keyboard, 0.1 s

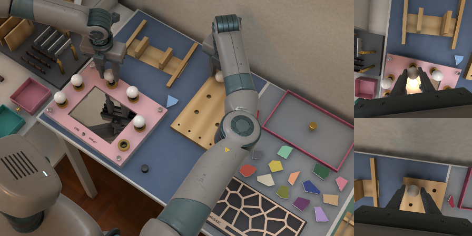R 122 1400 895, 0 100 0, 81 0 -59, 52. L -236 1361 880, 0 100 0, 96 0 -27, 37. Base. Camera 2226, -1 88 47, 100 2 0

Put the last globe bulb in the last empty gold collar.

R> x20 L> x3
